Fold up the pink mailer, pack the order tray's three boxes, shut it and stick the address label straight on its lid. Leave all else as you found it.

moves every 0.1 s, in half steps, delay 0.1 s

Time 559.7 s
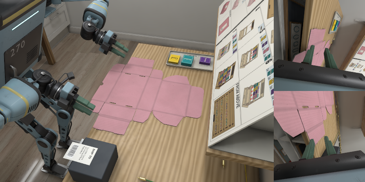C543 R450656390585547475545412487030e377613333 L479656486585547476545412488030e446608571

L502502500
hold
hold
hold
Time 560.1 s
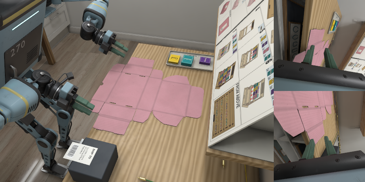C543 R450656390585547475545412487030e377613333 L479656486585547476545412487030e446608572

R488514502496500483500 L490514503496500483500e499522494
R475526507490500465500 L475526507490500465500e496550487
R468534512486500454500e498564520 L467536508485500456500e492572481
R472536515486500452500e505566529 L471538503486500454500e489580474
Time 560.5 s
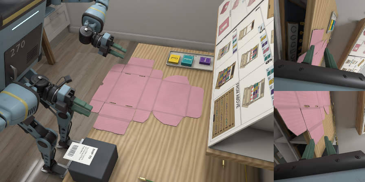C543 R446660391592526473525404493030e376622335 L475661487593526474525404493030e445617569

R487542521487500458500 L481542488487500456500e484588466
R503546529490500465500 L487544472488500464500e486584454
R513530544495500479500 L487528456493500479500
R516510552497500494470e513548540 L486508450499500494470
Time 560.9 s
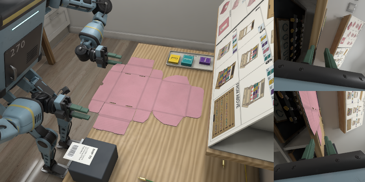C543 R446669397596500471500400500030e381635344 L472669482596500473500400500030e442633560

R510500535e499530522 L490500467
L496500487500500500500
hold
R502502500
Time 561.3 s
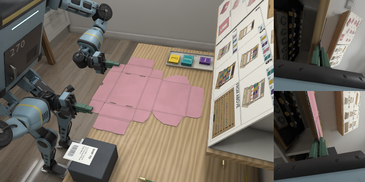C543 R447668402596500471500400500002e381639347 L471669478596500473500400500003e443635556

hold
hold
R502500500494500503500 L500494500515500496500e497502506
R502496500487500504500 L500486498531500492500e497502510
R502496500485500506500 L499478496548500488500e503494504
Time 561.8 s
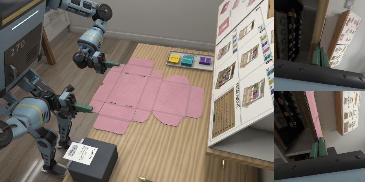C543 R447668402596499471500400503002e381639347 L471668478596499473497400493002e443635557

R502496500483498506500 L497474492558500485500e502494502
R500496500483500506500 L498472488565500482500e504492497
R500496502483500506500 L496472483569500480500e505496493
R500496502483500506500 L495474479573500479500e510496485
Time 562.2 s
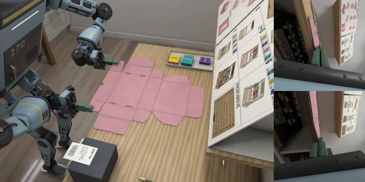C543 R447666402596499471503401514002e382637347 L470663476596500473486414451002e444634557

R500496502483500506500e496502498 L493476477573500479500e508502481
R502496502483500506500 L493478473571500481500e509502475
R502496502483500508500e492504497 L492482471571498481500e507506473
R502496502483500508500 L492488469573500481500e501512472
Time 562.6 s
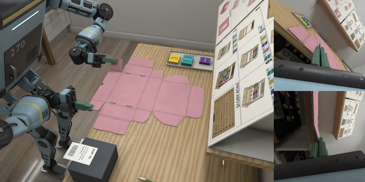C543 R447665402596499471506403525002e382638346 L469658471596500473476454415002e445634552

R500498502485500506500 L490492467571500481500e495524475
R500498504483500506500 L490498467571500481500e487534476
R500496504483500506500 L490500467571500481500e489528474
R501496504483500506500 L492506467571498481500e492524471
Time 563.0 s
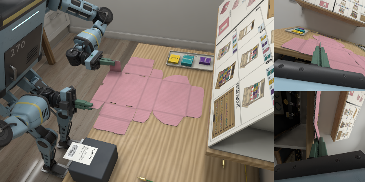C543 R447663402596499472510407535002e382637346 L467656464596500472473509404002e444640547

R501498504483500506500 L492510467571498481500e490524470
R500498504483500506500 L492516469571498481500e490524470
R500498504483500506500e498504502 L494520471571498481500e489524472
R501498506485500506500 L493524473571500481500e497514471
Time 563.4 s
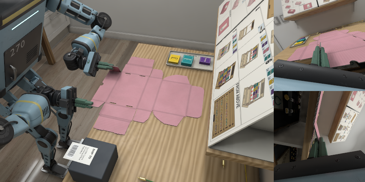C543 R448662403596499472513413547002e383636347 L465660457596499473480566427002e442644541

R501498506485500506500e494508501 L495524475571500483500
R501498506483500508500 L496524479564498484500
R501498506483500508500 L496522485554498487500
R501500506485498506500 L497514490531500492500
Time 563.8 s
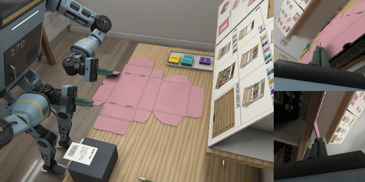C543 R448660404596499471516418555002e383637347 L464664454596500473489592462002e443644535

R501500508483498508500 L499506494508500499500
R502494512468498512500e505504505 L502494500479502507500
R504490519454500516500e507508509 L503482506452502514500
R505490523443500521500e506512513 L504474513435500518500
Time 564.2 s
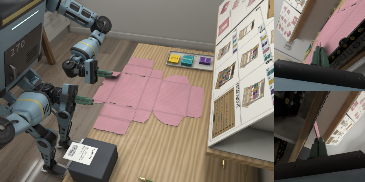C543 R448658406596498471521435573002e384638348 L464663455596500473487588453002e442645537

R507490527437498522500e504514515 L506474519429500521500
R508494529433498524500e508516519 L507478523427500521500
R508498533431498524500e507520523 L509480525427500521500
R510504533428500525500e505524525 L509484527427500521500
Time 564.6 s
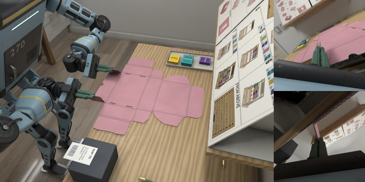C543 R450655412596498471528480594002e386641352 L465658459596500472476549416002e439647545

R510508533426500525500e505526527 L510490530429500519500
R508514531428500525500e507522527 L510494530433500520500
R508516529432500526500e503522525 L508498529441498519500
R506516519453500520500e500516516 L506498519464498512500
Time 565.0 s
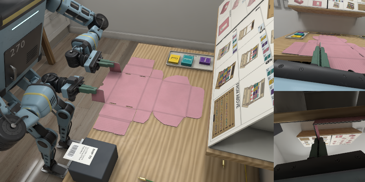C543 R452655418596497472528527592002e387646358 L467656464596499472472504404002e435648554

R501512506483500510500
R496506487523500497500
R491500473556500489500
R490502467570500485500
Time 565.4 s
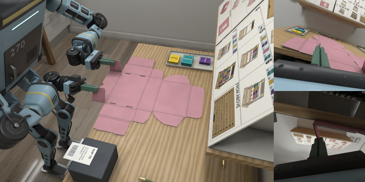C543 R452655417596498472528522593002e384648357 L467656466596500472472492404002e434648555

R490506465573500483500e457506473
R490512467573500483500e457504475
R490516469570500485528e456506478
R491518475558500489500
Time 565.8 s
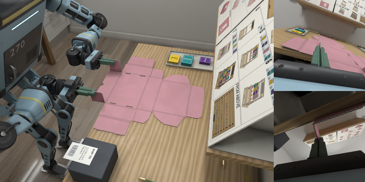C543 R450655410596498472526468591004e375649352 L467656466596499472472493404002e434648555

R494514483541500491500
R497504490523500495500
R499502496
hold
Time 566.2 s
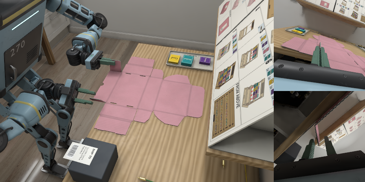C543 R449657408596500472524450583030e371650351 L467656466596500473473493404002e434648555

hold
hold
hold
R465502506527500491500
R434506512552500484500
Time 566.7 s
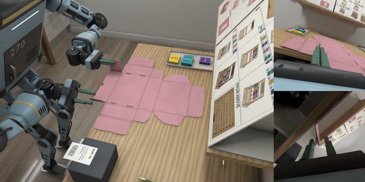C543 R444658409596500472522438575030e369651351 L468656466596500473473493404002e434648555

R446516528563500482500e467534520
R482522544565500480500e493538539
R507530557565500480500e503544557
R515532560563500482500e504544563
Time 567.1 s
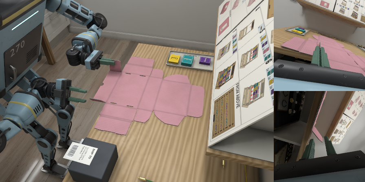C543 R440662417596500472512411543030e365659358 L467656466596500473473493404002e434648555

R517534561562500484500e506540563
R521530555559500483500e507532559
R536522537542500489500e513518544 L500500500
R550512518523498493500e523506525
